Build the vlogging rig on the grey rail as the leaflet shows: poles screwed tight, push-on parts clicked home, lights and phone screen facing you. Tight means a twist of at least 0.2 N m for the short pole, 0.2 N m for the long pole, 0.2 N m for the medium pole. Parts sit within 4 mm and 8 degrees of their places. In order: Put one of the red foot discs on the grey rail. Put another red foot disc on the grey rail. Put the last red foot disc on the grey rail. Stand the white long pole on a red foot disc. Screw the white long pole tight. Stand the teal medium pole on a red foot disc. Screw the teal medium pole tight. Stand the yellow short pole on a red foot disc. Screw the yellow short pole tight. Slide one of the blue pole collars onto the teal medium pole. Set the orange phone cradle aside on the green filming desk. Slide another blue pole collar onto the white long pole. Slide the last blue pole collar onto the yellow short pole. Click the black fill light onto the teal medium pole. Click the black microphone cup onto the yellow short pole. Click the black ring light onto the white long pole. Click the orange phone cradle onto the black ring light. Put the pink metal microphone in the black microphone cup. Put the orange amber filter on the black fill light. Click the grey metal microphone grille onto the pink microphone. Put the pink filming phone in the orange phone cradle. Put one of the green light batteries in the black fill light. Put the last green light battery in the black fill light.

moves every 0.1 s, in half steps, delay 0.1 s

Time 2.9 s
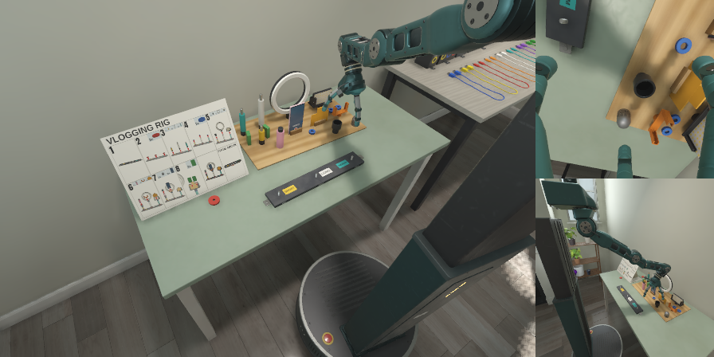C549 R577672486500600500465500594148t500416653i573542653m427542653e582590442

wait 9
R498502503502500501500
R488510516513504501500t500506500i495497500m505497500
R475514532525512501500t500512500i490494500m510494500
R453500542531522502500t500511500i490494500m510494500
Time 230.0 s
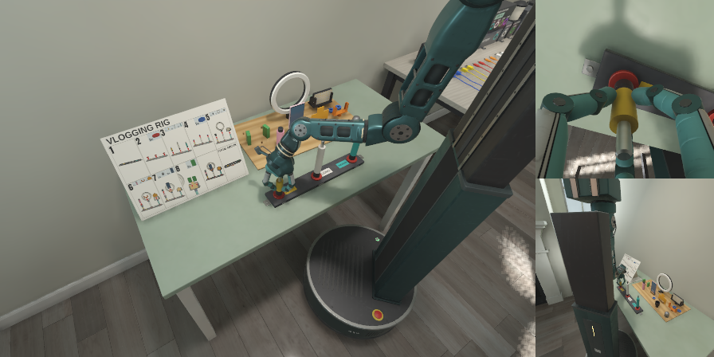C549 R510696408502600500595499532020t500481651i515509651m484509652e587620400

R500500500500546504500t500499500i501501500m499501500
R498500500t500499500i502501500m499501499
Rt500496500i505503500m496502499
R498500500500500500500t500494500i506503501m494503500
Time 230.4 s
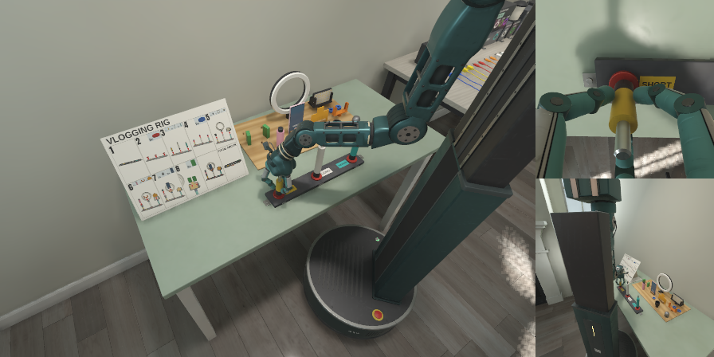C549 R510696408500600500600500504025t500478652i517510651m482511652e590620399

Ri505503501m494503501
R500500500500496500500t500497501i504502501
R502500500500468500500
R502500502500438498500
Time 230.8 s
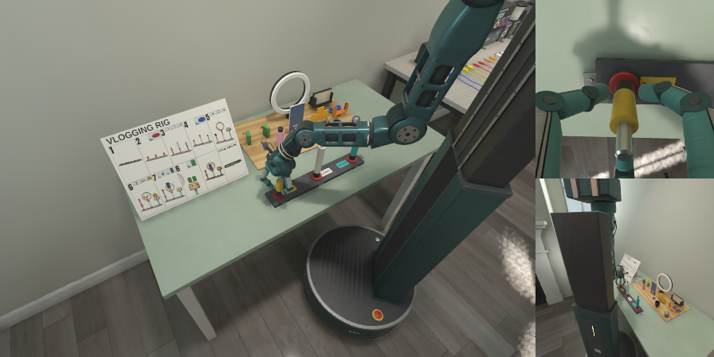C549 R510696408500600500600500508038t500473652i523513652m476514652e590620399

R498498500500420500500
R498498500500406500500
R498500500500394500500
R498500500498390500500
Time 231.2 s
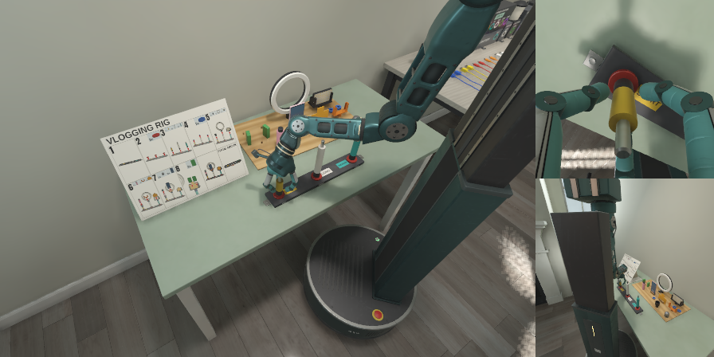C549 R510696408501600500575499567039t500472653i524514652m476514652e585619401

R498500502498390500500
R498498502500390500500
R500498502500390500500
R500500500500392498500
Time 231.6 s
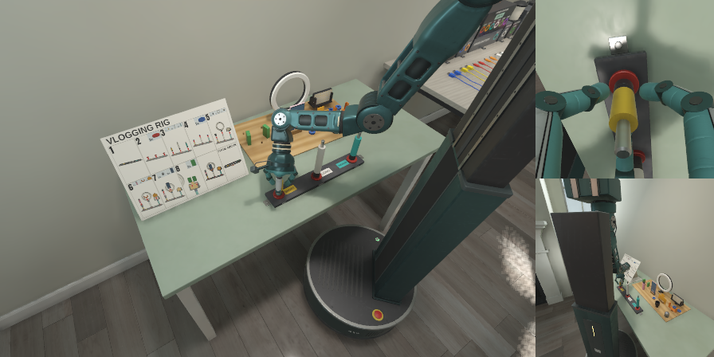C549 R510696408500600500501500600039t500472653i524514652m476514652e571616406

R500500500500390498500
R500498500500390500500
R498498498500392500500
R498500498500392500500
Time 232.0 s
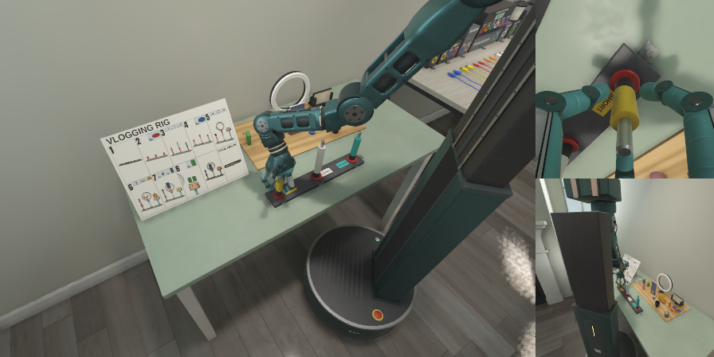C549 R510696408500600500427500568039t500472653i524514652m476514652e557611407

R500500498500390500500
R502500498502390500500
R500498500502390500500
R500500500500392500500
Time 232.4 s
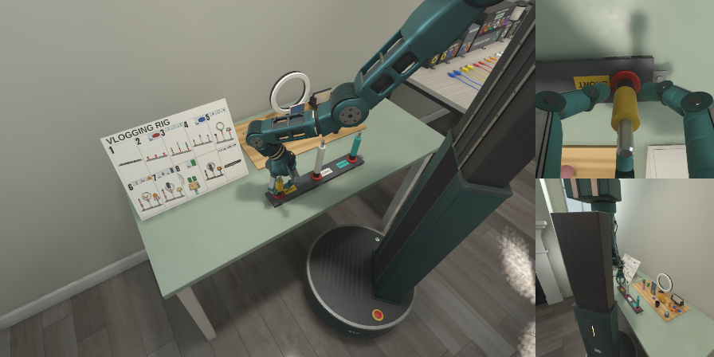C549 R510696408500600500400500492039t500472653i524514652m476514652e551608402

R500500500500392500500
R502500500502392500500
R502500500502390500500
R502500500500390500500
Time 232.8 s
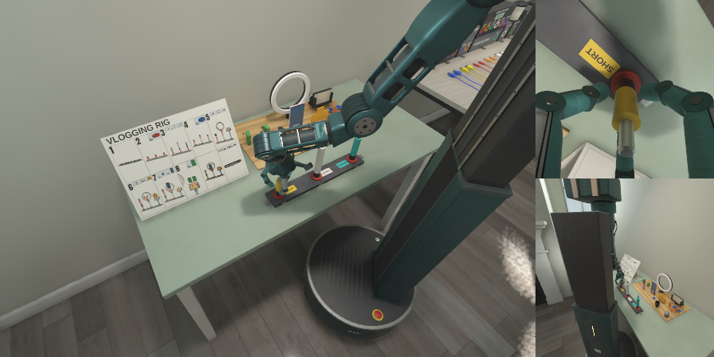C549 R510695408500600500438500421039t500472653i524514652m476514652e559612397

R500500500500392500500
R502500500500392500500
R502500500500390500500t500504500i497498500m503498500
R502500500500390502500t500510500i492496500m508495500
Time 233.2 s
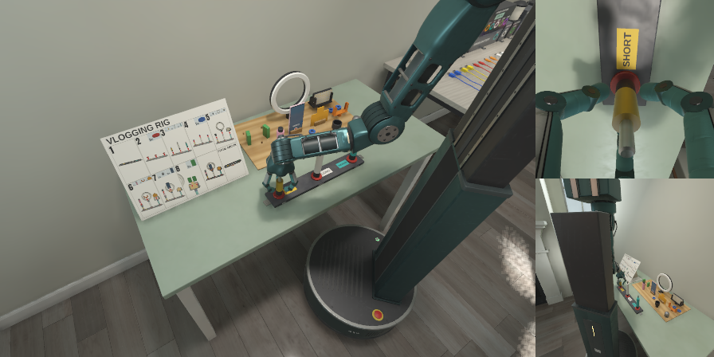C549 R510695408500600500517499401039t500473653i524514652m476514652e573617396

R502500500500394502500t500507500i495497500m506497500
R502500500500404502500t500507497i491495496m510494496
R500500500500412500500t500501500i498499500m502499500
R500500500500438500500i497499501m500500501
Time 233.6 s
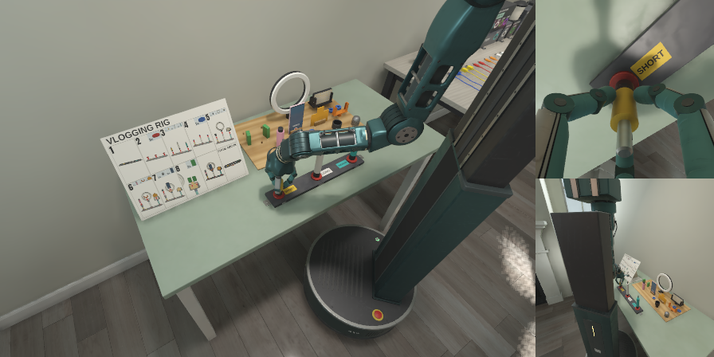C549 R510695408500600500581500441023t500480652i516509651m483510652e587620398

Rt500507497i493496497m509495496
R502502500498522500500t500516492i482489489m520488488
R500502500498562500500t500516492i482489488m521488487
R500500500500584500500
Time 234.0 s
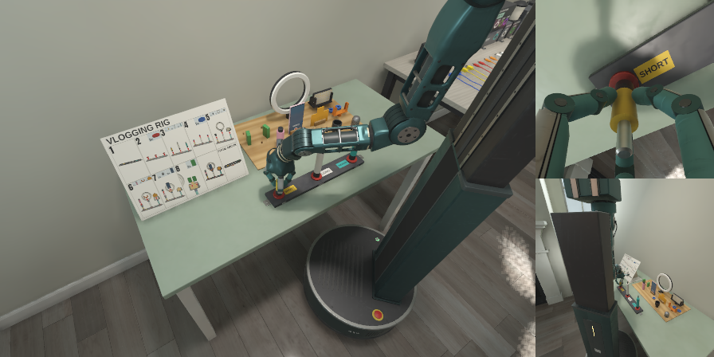C549 R510695408500600499584500445020t500482652i515509651m483510652e589620398

R500500500502598500500t500516492i481489488m521488487
R500500500502608500500t500519490i479488486m524486484
R498500500500610500500t500521489i476486484m527484482
R498500500500610500500i476486483
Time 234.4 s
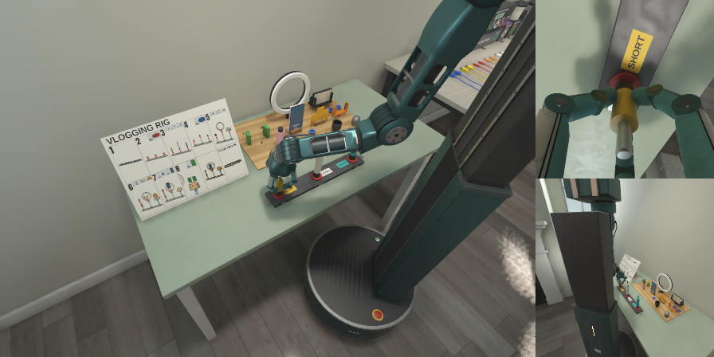C549 R510696408499600500523500403019t500482651i515509651m484509651e579619397

R498498500500610500500
R498498502500610500500
R498500502498608498500
R498500502498610498500
